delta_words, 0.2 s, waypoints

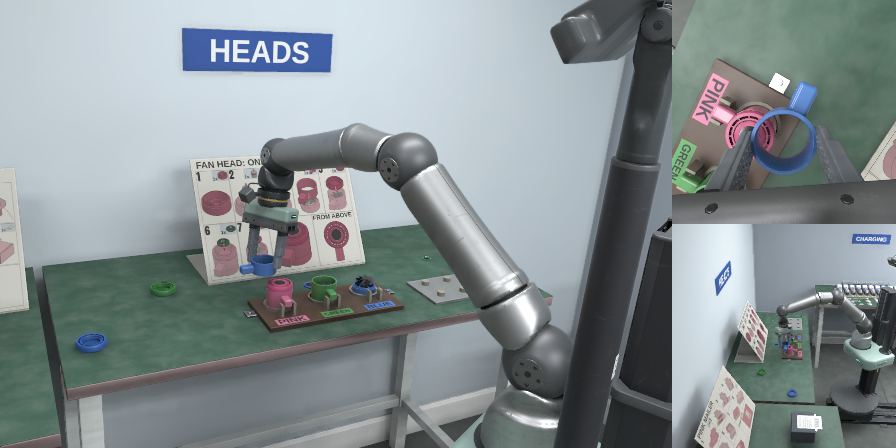R -120 534 1306, -9 98 -16, -87 0 49, 55. Base. Camera 644, 2 32 95, 100 -6 0

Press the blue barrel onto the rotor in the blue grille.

R right 23 up 1 away 9 ccw 9 close 5 B500500500
